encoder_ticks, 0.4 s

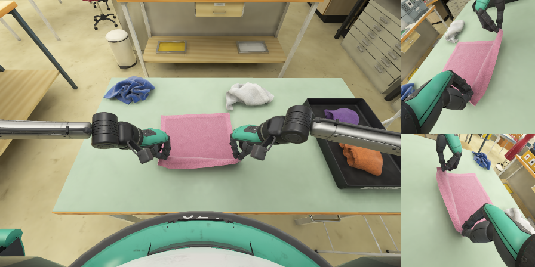R joints 54 67 -82 129 55 -50 26, 327 -123 882, -19 -1 -98, 72 68 -15, 0, tips 16 39 126, 22 51 126, 8 52 126, -13 47 122, -28 49 109. L joints 91 63 -124 129 49 -38 47, 324 126 870, -20 -1 -98, -77 62 15, 0, tips 15 -50 120, 21 -54 125, 3 -58 126, -13 -49 122, -27 -51 109. Torso joints 329. Base. Head 0 54. Camera 92 0 1372, 54 0 -84, 0 -100 0
2665,2808,1118,3517,2674,1478,2349,0,16,39,126,22,51,126,8,52,126,-13,47,122,-28,49,109,3083,2767,639,3518,2602,1621,2582,0,15,-50,120,21,-54,125,3,-58,126,-13,-49,122,-27,-51,109,329,0,0,2048,2048,2667

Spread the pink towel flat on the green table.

2721,2725,1146,3380,2871,1398,2242,0,21,82,100,18,27,113,5,39,119,-13,46,122,-28,49,109,3133,2706,642,3405,2903,1630,2393,0,20,-76,104,20,-34,116,5,-45,120,-13,-49,122,-27,-51,109,329,0,0,2048,2048,2667
